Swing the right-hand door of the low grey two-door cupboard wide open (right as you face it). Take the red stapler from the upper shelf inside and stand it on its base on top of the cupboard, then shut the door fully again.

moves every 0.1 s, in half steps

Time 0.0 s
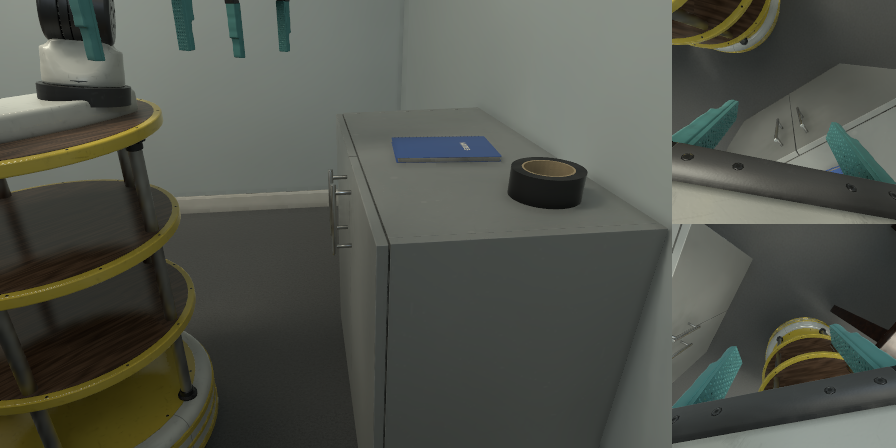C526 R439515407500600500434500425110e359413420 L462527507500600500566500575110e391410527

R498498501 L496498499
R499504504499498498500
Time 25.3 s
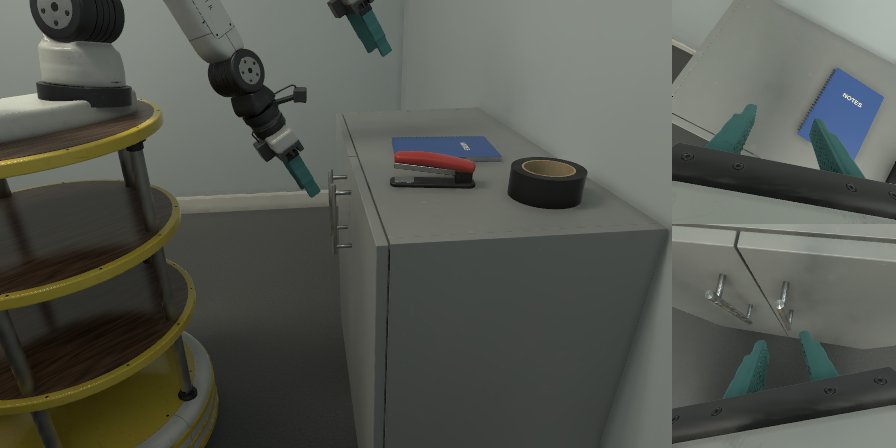C526 R483588477542589520543500410040e411455448 L524529528550585517532500405068e421416505

R466452489
R479470493
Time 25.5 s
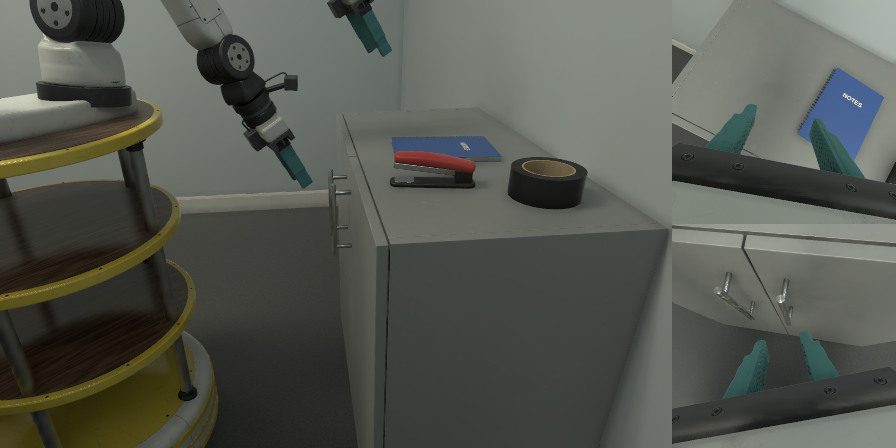C526 R480584476542589520543500410040e408450447 L524529528550585517532500405068e422416505

R489486497
hold
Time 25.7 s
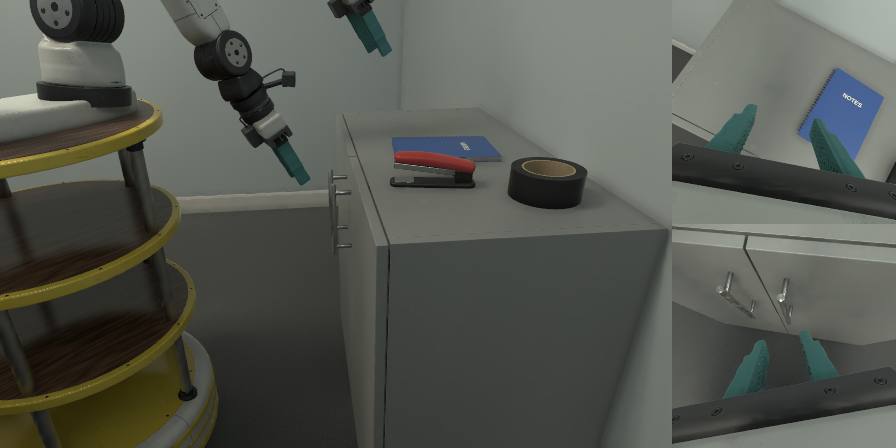C526 R480583476542589520543500410040e407448446 L524529528550585517532500405068e422416505

hold
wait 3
R496496501
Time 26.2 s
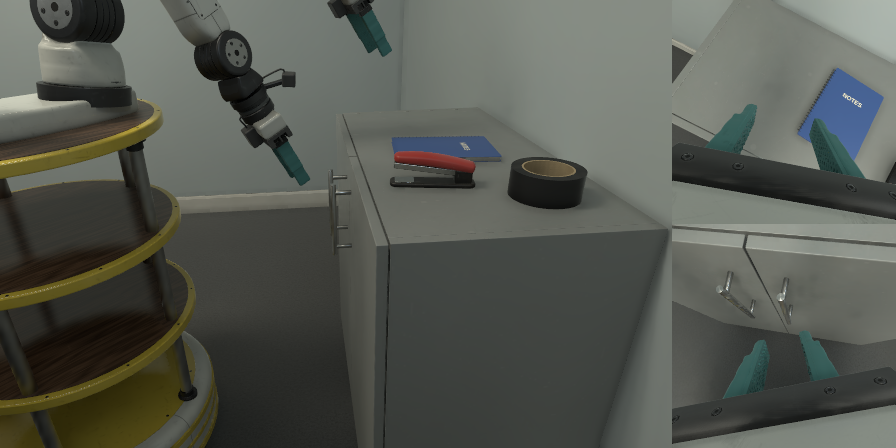C526 R480583476542589520543500410040e407448446 L524529528550585517532500405068e422416505

hold
hold
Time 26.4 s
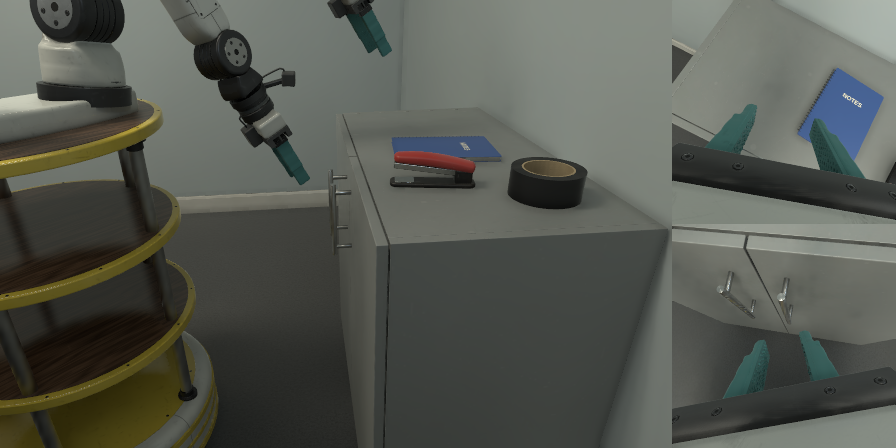C526 R480583476542589520543500410040e406448446 L524529528550585517532500405068e422416505

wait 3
R496498499
hold
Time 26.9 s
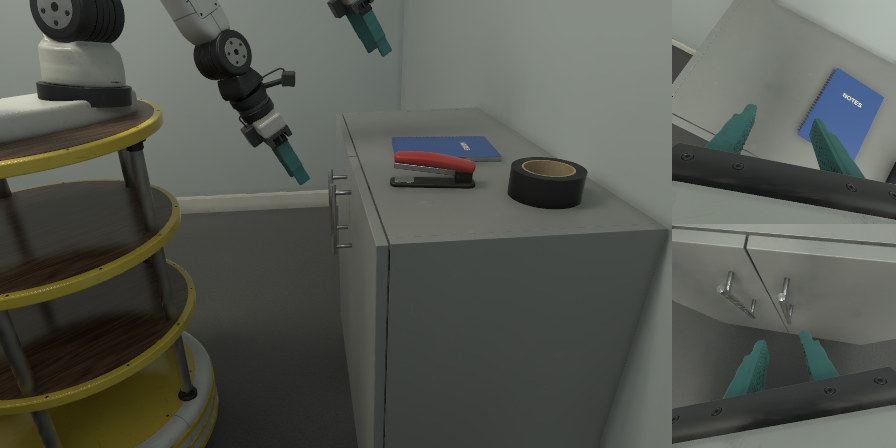C526 R480583476542589520543500410040e406448446 L524529528550585517532500405068e422416505

hold
hold
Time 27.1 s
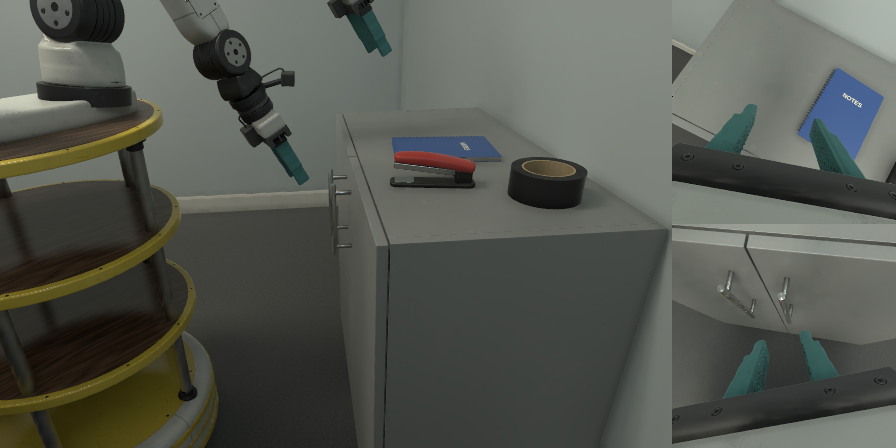C526 R480583476542589520543500410040e406448446 L524529528550585517532500405068e422416505

hold
hold
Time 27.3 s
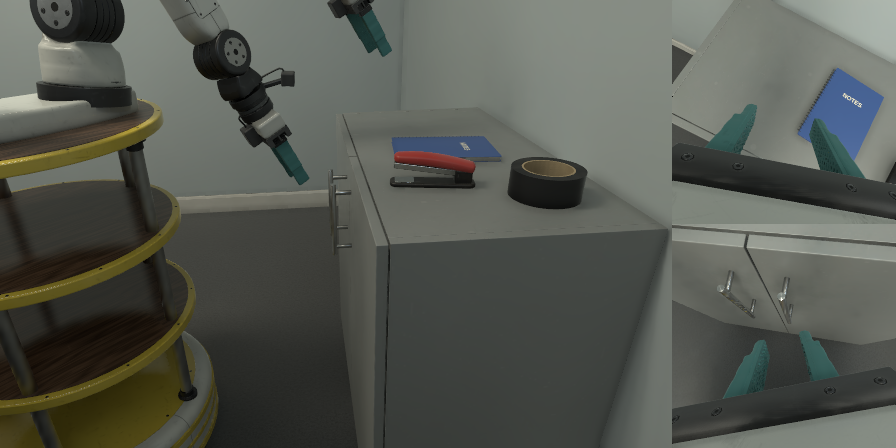C526 R480583476542589520543500410040e406448446 L524529528550585517532500405068e422416505

hold
hold
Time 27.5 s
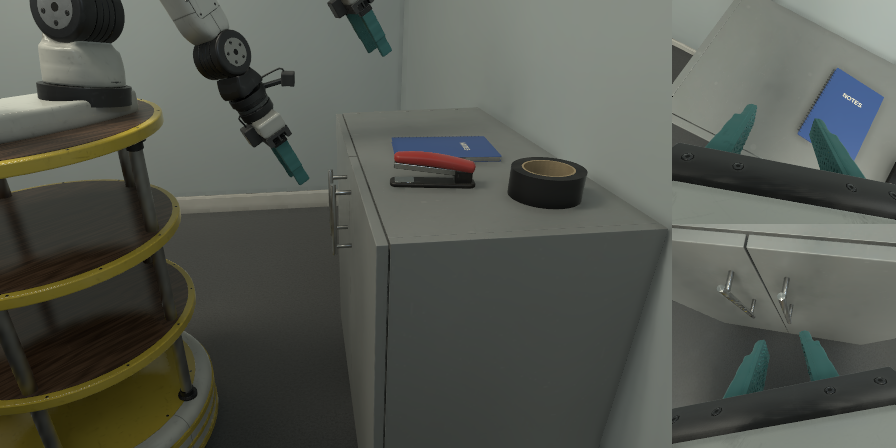C526 R480583476542589520543500410040e406448446 L524529528550585517532500405068e422416505

hold
hold
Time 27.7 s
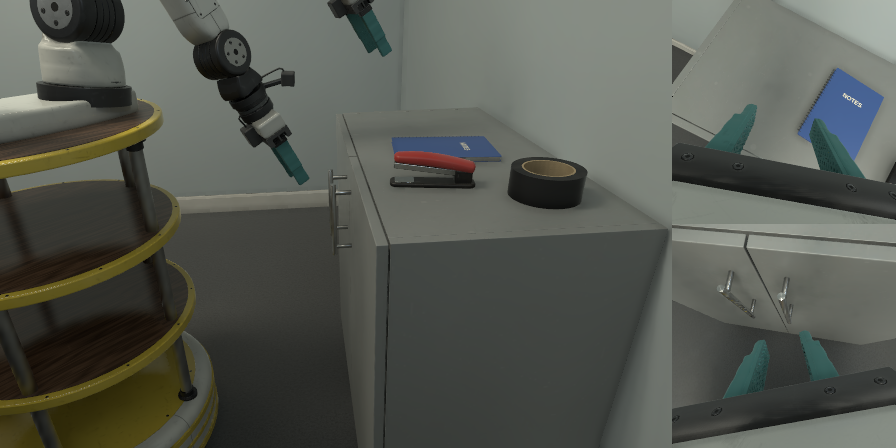C526 R480583476542589520543500410040e406448446 L524529528550585517532500405068e422416505

done
